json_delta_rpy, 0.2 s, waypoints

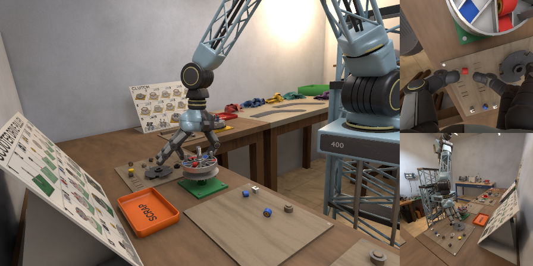R 466 -399 26, 10 -5 -99, 88 -46 11, 25, tips 0 -25 158, 30 124 157, 0 23 161, -30 122 160. Base. Camera 950 187 321, -64 -73 -26, -73 67 -9

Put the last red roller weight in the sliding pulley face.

{"arm": {"position": {"x": 0.1, "y": -0.1, "z": -2.1}, "grip": 0.11, "thumb": {"thumb_x": 0.0, "thumb_y": 5.0, "thumb_z": 0.0}, "index": {"index_x": 0.0, "index_y": -0.3, "index_z": 0.3}, "middle": {"middle_x": 0.0, "middle_y": -6.0, "middle_z": 0.0}, "ring": {"ring_x": 0.0, "ring_y": 3.0, "ring_z": -3.0}}, "base": {"forward": 0.1, "left": 0.0, "turn_left": 0.0}}
